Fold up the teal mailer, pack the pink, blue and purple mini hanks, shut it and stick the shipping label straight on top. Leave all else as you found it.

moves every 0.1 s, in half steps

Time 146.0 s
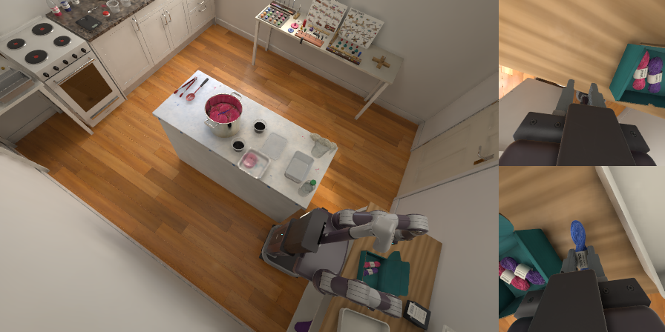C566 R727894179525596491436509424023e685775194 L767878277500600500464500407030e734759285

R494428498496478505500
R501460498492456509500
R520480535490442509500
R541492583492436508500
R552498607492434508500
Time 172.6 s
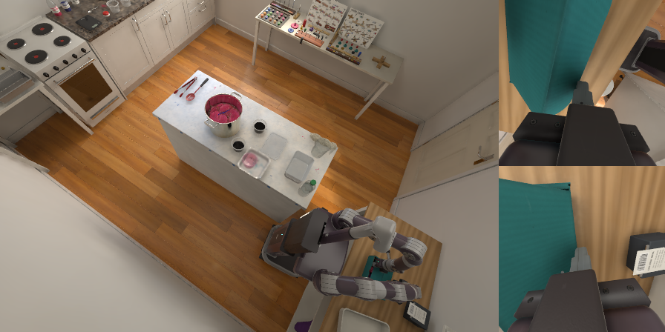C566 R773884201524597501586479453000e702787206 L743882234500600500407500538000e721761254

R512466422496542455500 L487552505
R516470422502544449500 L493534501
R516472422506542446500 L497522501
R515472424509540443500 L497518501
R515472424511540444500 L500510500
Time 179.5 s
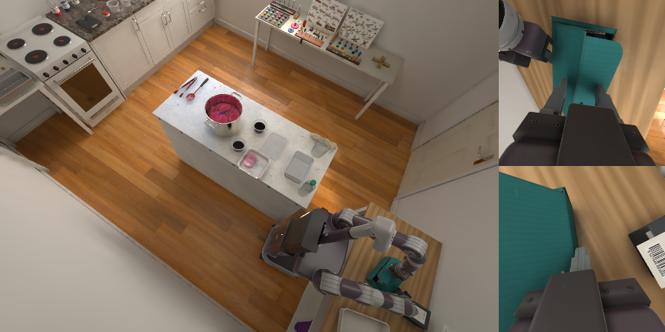C566 R786895195543584534562500422000e709803191 L764871220522596482441528576054e721759257

L502526494
L506526492500500500500
L506526492
L506526492
L502528496
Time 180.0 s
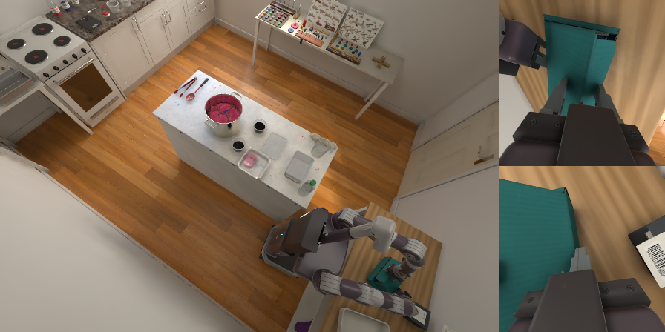C566 R786895195543584534562500422000e709803191 L766879218521596483441526576055e724765254

L497528501498500499511
L496528505
L496526505
L497516503
hold
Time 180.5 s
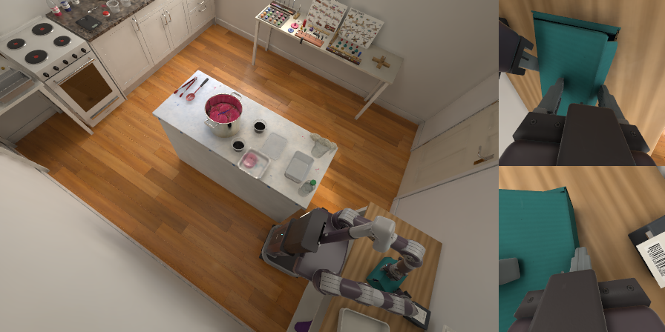C566 R786895195543584534562500422000e709803190 L765886219521596482441527576066e726770252

hold
hold
L498484499
L498466499500498500495
L502462496500498500497
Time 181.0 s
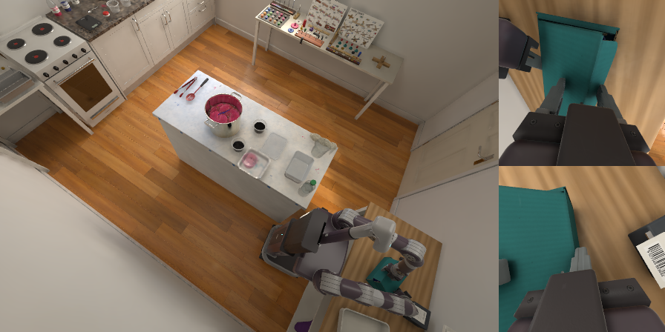C566 R786895195543584534562500422000e709803191 L765881219521596482440527575062e725767253

L507472490500500500496
L512486483500500500500
L515498480
L511500485
hold
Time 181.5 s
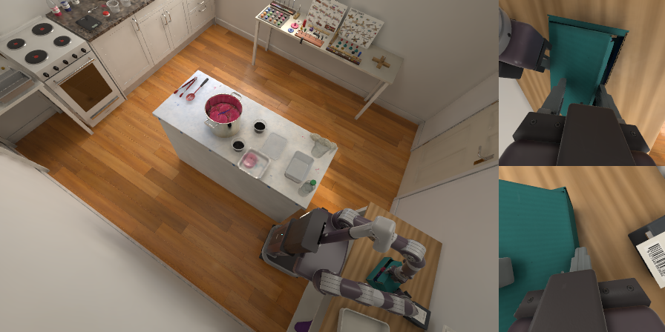C566 R786895195543584534562500422000e709803191 L767880216520596483440526576059e725767253

hold
hold
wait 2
L498512499
L497526503
L493530506495500496500
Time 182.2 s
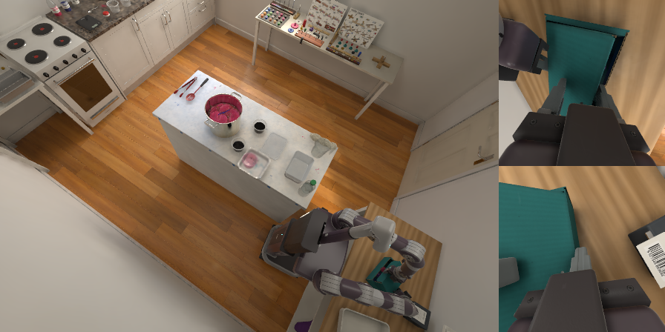C566 R786895195543584534562500422000e709803191 L767882216520596483440526576059e726769252

L492526508494500493500
L490518513498498499500
L486516518505500509512
L483514519510500511500
L486510518510500511516
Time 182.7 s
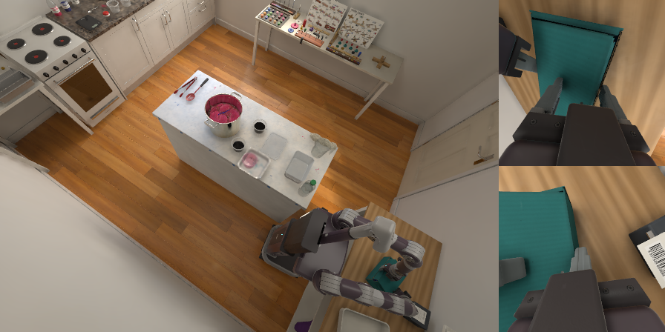C566 R786895195543584534562500422000e709803191 L765887219519597483439525576072e727771252

L487516514
L492522508
L495526507
L496522505
L497516503
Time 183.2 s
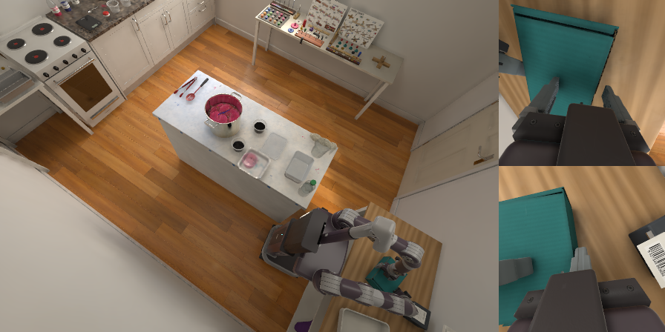C566 R786895195543584534562500422000e709803191 L763892221516598485439521576084e729775251

L497512503
L498508504
hold
L497490501
L497476501
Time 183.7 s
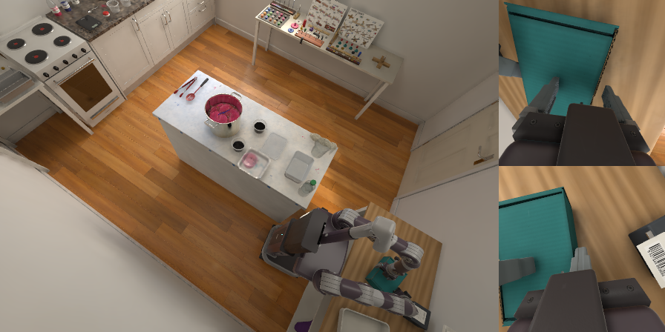C566 R786895195543584534562500422000e709803191 L763893221516598486439521576084e729775251

L499466502
L498468504
L499480502
hold
L498498499
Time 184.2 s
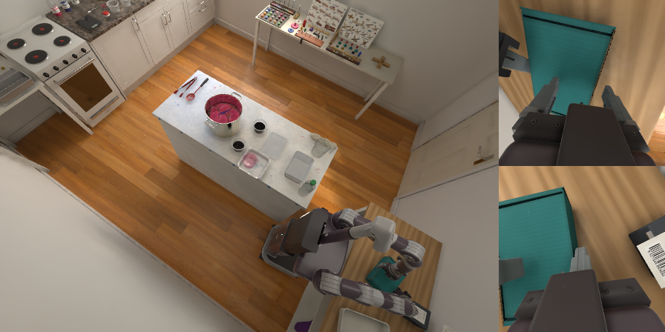C566 R786895195543584534562500422000e709803191 L763888221516598486439521576084e727771252

hold
R499492497 L503494503502500501491
R509468484 L529470513503500503500
R519442467500502500510 L560450522507500505481
R517436461504516502506 L586460524510500511500
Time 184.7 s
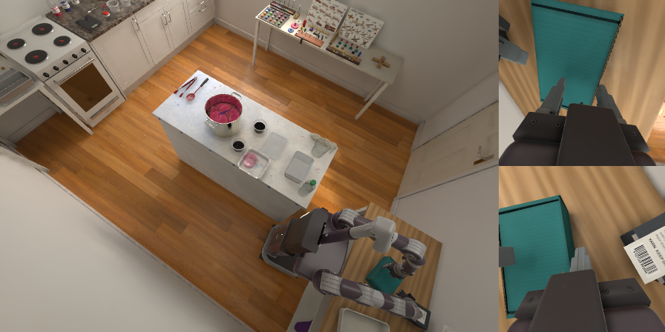C566 R788890193543584534562500421000e708801189 L768884222514598487438518577061e729769256

R510444463510534502506 L602480520514498513480
R503460467519554502500 L610490517
R497476472526570500509 L604490517
R494480473531578498500 L562492512
R491482475535578495504 L519496506
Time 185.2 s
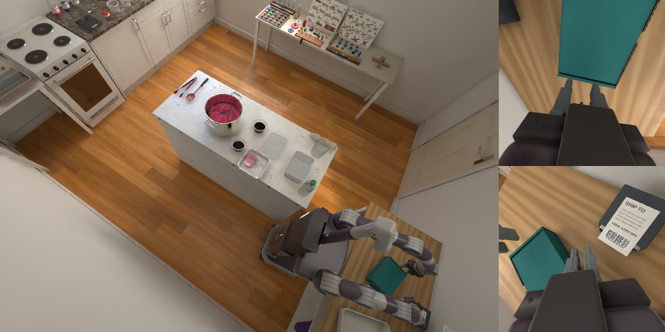C566 R790879182558579522513519403012e705789187 L796879228507600495437508577036e740784260

R490486474536576492500
R489494471538574488504
R490502472539572484500 L498500499501500498500
R490506474539570480503
R490508474539566475500
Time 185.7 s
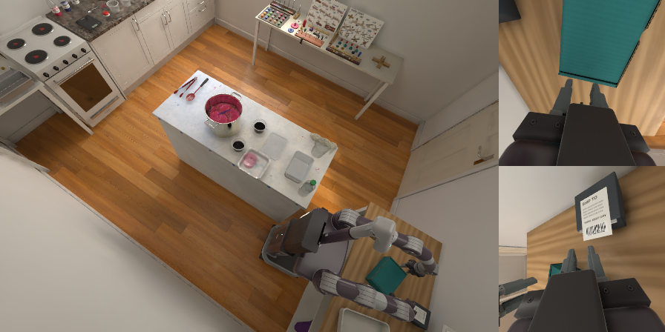C566 R788878175575566502455554429023e700788189 L796879228508600495437509577036e740784260

R488508473541564472504
R488508473542564468500
R490508474544560464500
R495512476545548461500
R500520480544536458500
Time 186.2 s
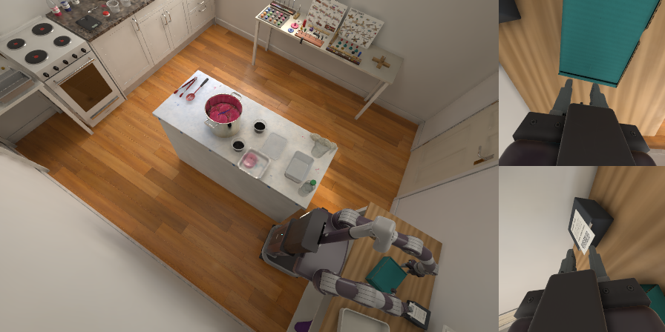C566 R785882168587545480452586486027e698797191 L796879228508600495437509577036e740784260

R508530491543514460500
R514538502537494464503
R512530507525490472500
R506516507516492483500
hold
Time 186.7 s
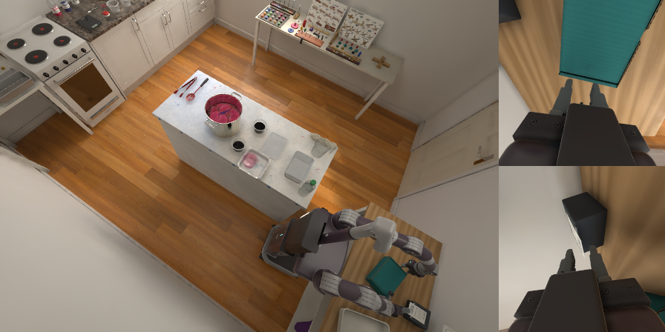C566 R788890167596526488476596515030e699815187 L796879227508600495437509577036e740784260

hold
R497498501
hold
hold
hold
hold
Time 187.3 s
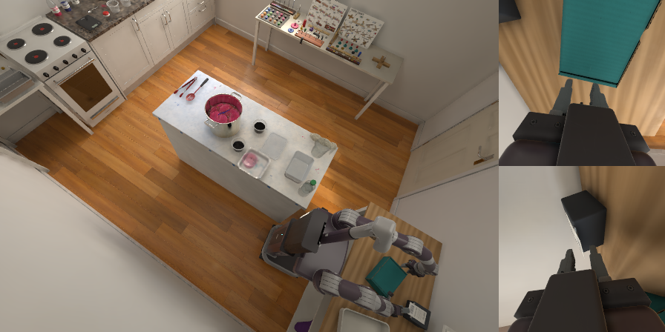C566 R788890167596525489477596515030e698816186 L796879227508600495437509577036e740784260

R515498500
R530500500500498500500
R533498499
R529496497500500500483
R516494498
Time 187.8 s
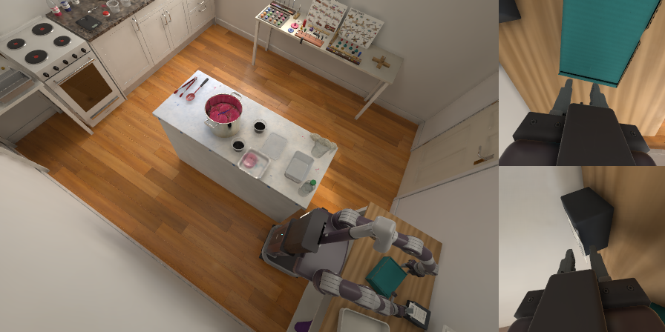C566 R795891166596525490477596515030e700820187 L796879227508600495437509577036e740784260

R504494502500500500469
R497492501
hold
hold
R492466509
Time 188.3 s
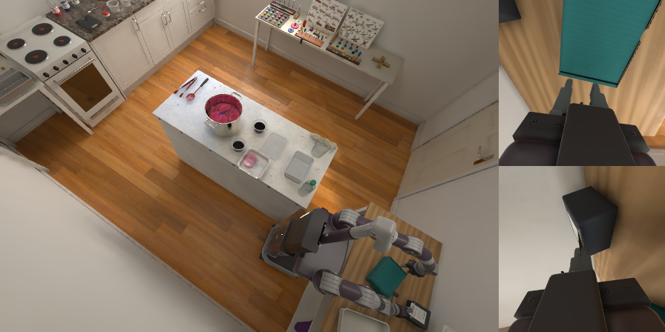C566 R796890166596525490477596515000e700820187 L796879228508600495437509577036e740784260

R484434521
R481418540
R478424556
R466438568500506500500
R451458579500514500500
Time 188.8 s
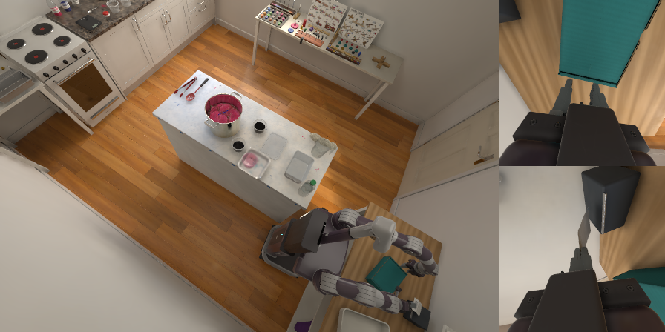C566 R789872178596525488477596516000e699798194 L796879228508600495437509577036e740784260

R432478586500522500500
R421494588498526499500
R414502587498528499500
R414504587500526500500
R425506583501524498500
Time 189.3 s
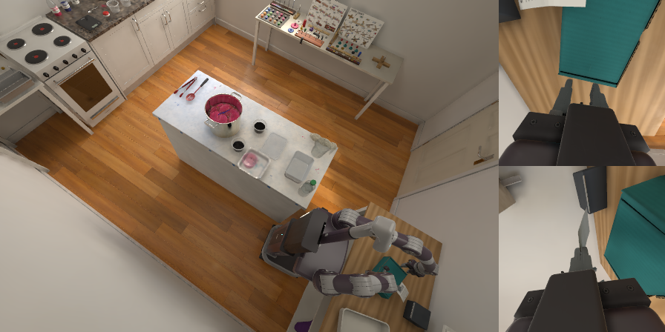C566 R768870201591526467480596520000e694789219 L796879228508600495437509577036e740784260

R443510576499520497500
R476520561498512499500
R505522544
R513518525
R507508514
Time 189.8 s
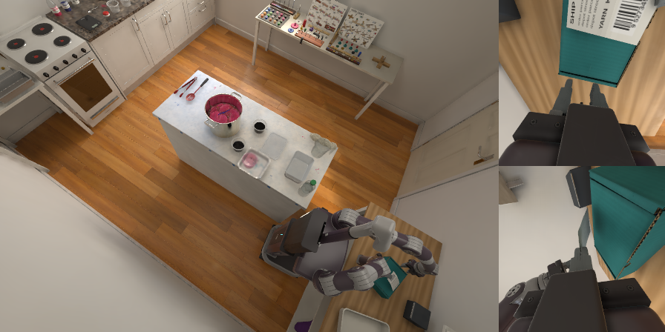C566 R764875216587525458483596521000e693794233 L796879228508600495437509577036e740784260

R501502507
hold
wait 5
R498498499
hold
hold
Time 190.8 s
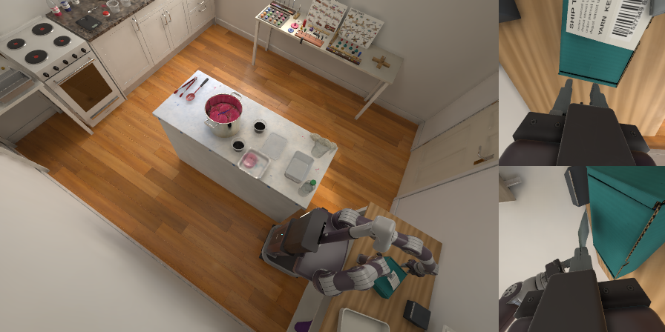C566 R764875216588525459483596521000e693795234 L796879228508600495437509577036e740784260

R496498498
hold
R496508500 L482500486
R493526506500498500500 L458502462501500503500
R490538509 L439504445502502505500
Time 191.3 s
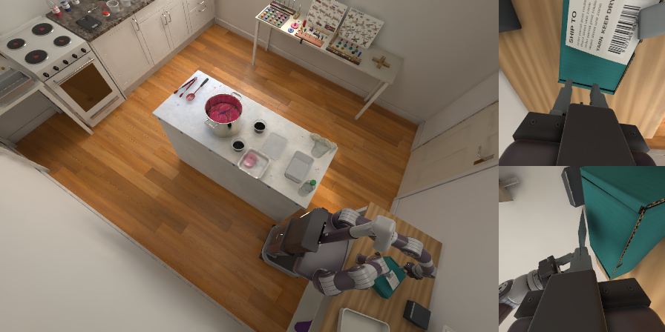C566 R764879217588525459483596521000e694797234 L790880222507600496437508577036e738783257

R490538509 L433506438502502505500
R491536507 L435510444502502505500
R492534508 L440516448502502505500
R495524507 L449526456502500505500
R496510505 L460542467
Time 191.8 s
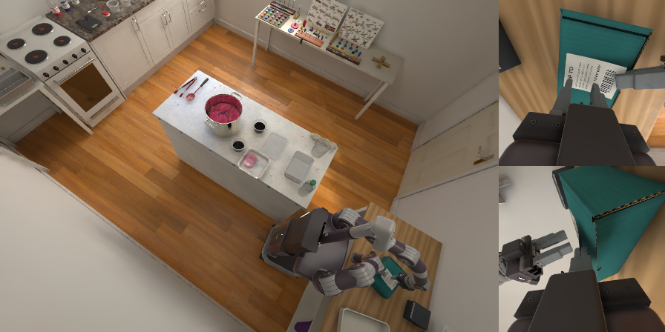C566 R762888219588525459483596521000e694807237 L775885209502600498438503578036e732785248

L474544480499500502500
L486530492
L496516500
L497514501
L497514501
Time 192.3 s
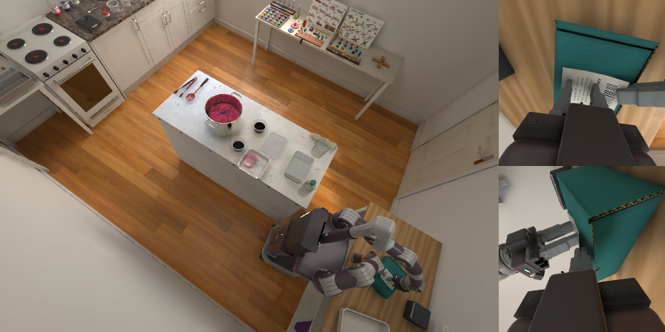C566 R762889219588526460482596522000e694807237 L773891207501600498438503578036e731790245

hold
R498488499499500497513
R498484499
R482484505 L496496505
R456482516 L491480511
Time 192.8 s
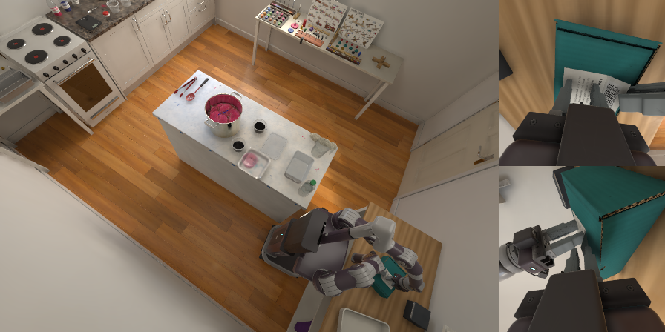C566 R760886220588525460482596522013e694805237 L772891207501600498438502578036e731790245

R432476501498498499519 L481474524
R419470465 L467484540497500497500
R417466436501500498518 L468502539497500497500
R415466424 L480514522
R416466422498502499519 L492518509
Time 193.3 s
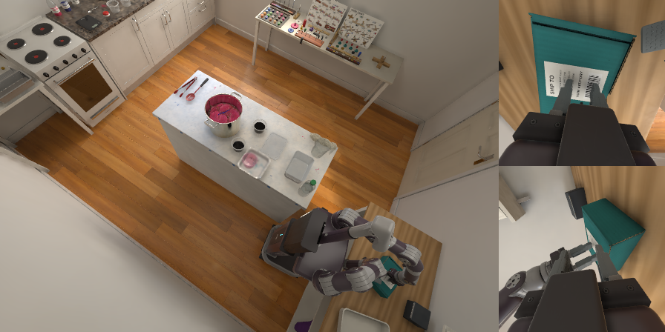C566 R739877207589525461483596522065e688795232 L766891215503600496438505578036e730781248

R416466422 L496516505
R434472441 L497510501
R466486472 L497508501
R491498492 L500486504
L507444509498500499503
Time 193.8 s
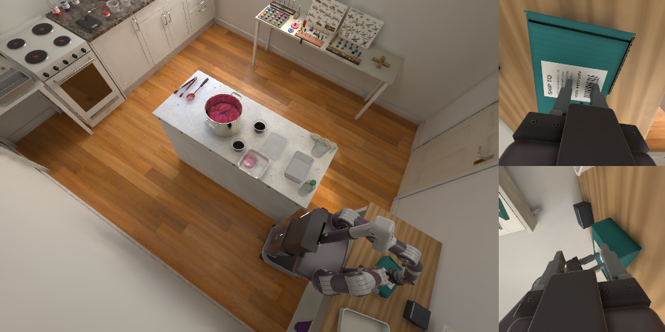C566 R728873198588525460483596521070e685790223 L766891216503600497438505578036e730781248

R497498501500502500500 L529418528498500499512
R495498502 L559428556
L582448577500500500511
L593456583
L591460583501500498511
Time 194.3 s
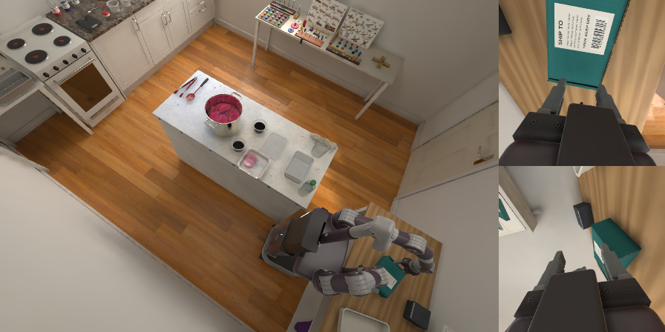C566 R728873198588525460483596522070e685790223 L783874230503600495438506578059e735773261

L582462577500500496500
L562468559499500493500
L535480535
L515488515
L503496503
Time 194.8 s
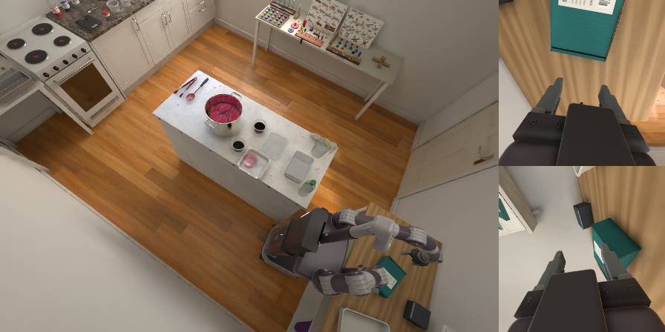C566 R728873198588525460483596522070e685790223 L797868243506600494438508578070e740773270

L500498500
hold
hold
hold
hold
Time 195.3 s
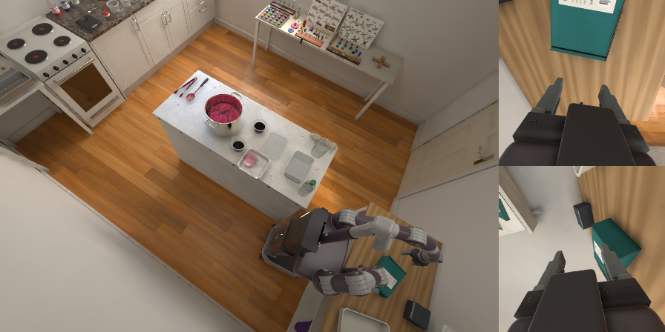C566 R728873198588525460483596522070e685790223 L798868243506600494438508578070e740773270

hold
hold
hold
hold
hold
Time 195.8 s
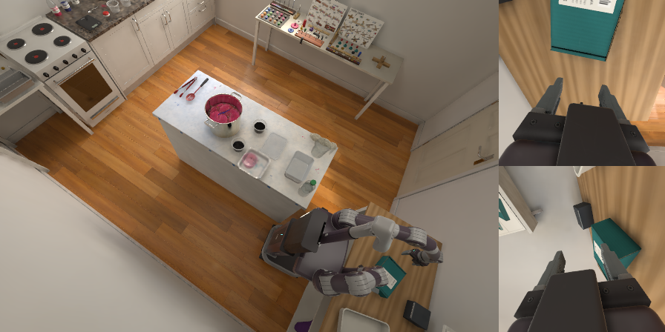C566 R728873198588525460483596522070e685790223 L798868243506600494438508578070e740773270

done
